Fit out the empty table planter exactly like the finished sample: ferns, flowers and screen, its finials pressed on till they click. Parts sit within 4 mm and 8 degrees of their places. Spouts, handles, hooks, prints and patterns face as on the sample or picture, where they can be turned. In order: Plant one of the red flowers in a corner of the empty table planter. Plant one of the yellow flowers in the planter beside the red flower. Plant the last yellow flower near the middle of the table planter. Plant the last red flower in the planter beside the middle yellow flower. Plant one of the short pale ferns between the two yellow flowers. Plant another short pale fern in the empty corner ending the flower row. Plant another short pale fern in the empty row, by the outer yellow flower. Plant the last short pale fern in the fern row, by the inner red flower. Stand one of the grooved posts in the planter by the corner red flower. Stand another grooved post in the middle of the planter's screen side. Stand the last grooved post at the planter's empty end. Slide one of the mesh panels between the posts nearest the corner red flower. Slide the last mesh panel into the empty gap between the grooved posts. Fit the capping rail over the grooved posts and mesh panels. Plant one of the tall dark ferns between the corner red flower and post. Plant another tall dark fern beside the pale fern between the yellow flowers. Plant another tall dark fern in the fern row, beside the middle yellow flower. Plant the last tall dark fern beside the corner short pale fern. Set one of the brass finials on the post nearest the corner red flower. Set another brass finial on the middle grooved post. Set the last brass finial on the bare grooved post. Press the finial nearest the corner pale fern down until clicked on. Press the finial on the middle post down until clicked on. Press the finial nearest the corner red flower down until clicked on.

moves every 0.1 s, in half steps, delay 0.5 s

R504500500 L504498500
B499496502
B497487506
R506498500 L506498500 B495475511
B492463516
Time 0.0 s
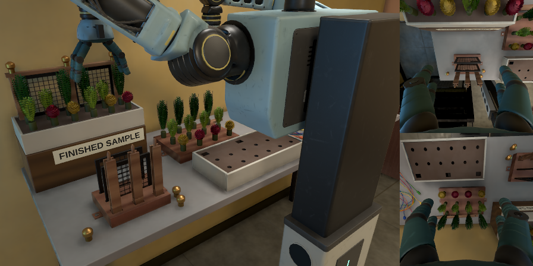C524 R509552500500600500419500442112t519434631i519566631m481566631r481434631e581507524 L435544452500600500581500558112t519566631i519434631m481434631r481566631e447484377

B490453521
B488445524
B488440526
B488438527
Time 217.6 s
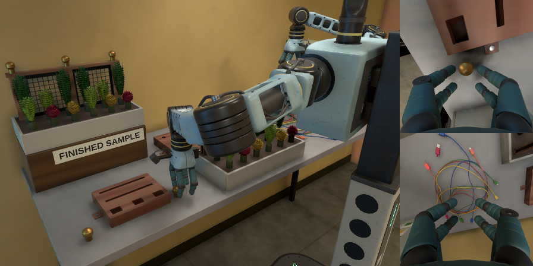C524 R598572576500600499407500462030t519477631i519523631m481523631r481476631e671540571 L488628442500600500465500594036t518526631i519474631m481475631r481525631e512549373

Lt500495498i500508497m500506498r500494498
Lt500490495i500516493m500512494r500488495
L502496498t500484493i500523489m500519490r500481491
L502478500m500516492
L502456500t500485494i500524490m500511495r500489495e512504491
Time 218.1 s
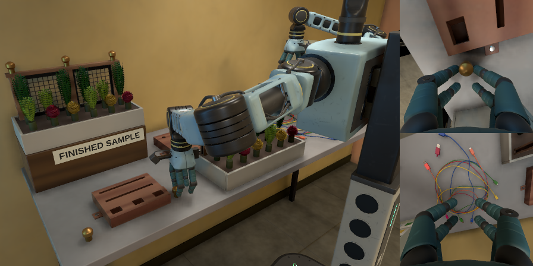C524 R598572576500600499407500462030t519477631i519523631m481523631r481476631e671540571 L488628442500600500465500594021t518518632i519481632m481484631r481516631e512549373

L502422500e517510487
L502394500
L502372498
L502364500
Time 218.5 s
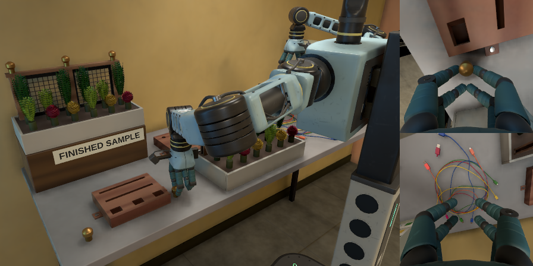C524 R598572576500600499407500462030t519477631i519523631m481523631r481476631e671540571 L487627442500600501465500594018t518517630i519482631m481494626r481506626e512549373

L506360502
L510362510
L525372527
L544386548
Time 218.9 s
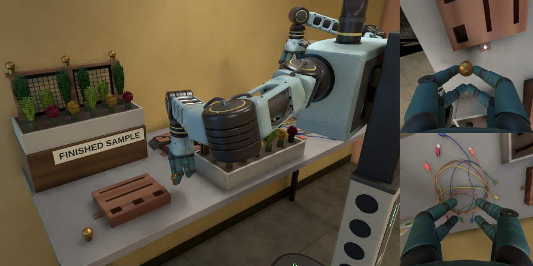C524 R598572576500600499407500462030t519477631i519523631m481523631r481476631e671540571 L487612442500600501465499594018t518517630i519482631m481495626r481506627e515550370

L563408571
L576426587
L583444596498498498500
L587454600e435434599
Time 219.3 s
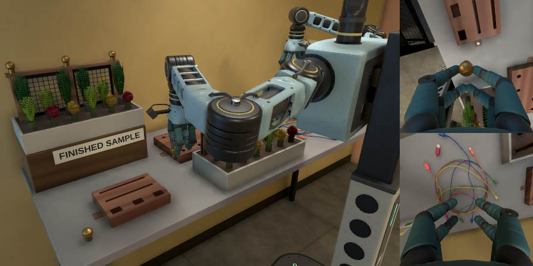C524 R598572576500600499407500462030t519477631i519523631m481523631r481476631e671540571 L489589443500600501465499594018t518517630i519482631m481495626r481506627e513548372

L591460604e441428611
L591462604e453422616
L593462602
L591462602502498500500
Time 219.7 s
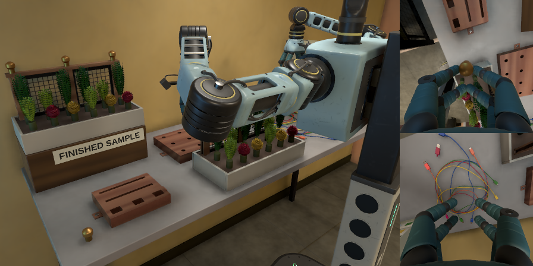C524 R598572576500600499407500462030t519477631i519523631m481523631r481476631e671540571 L499576456499600500465500594018t518517630i519482631m481495626r481506627e503541383

L591462604
L591464604
L591468604502498498500
L589472600e524448627
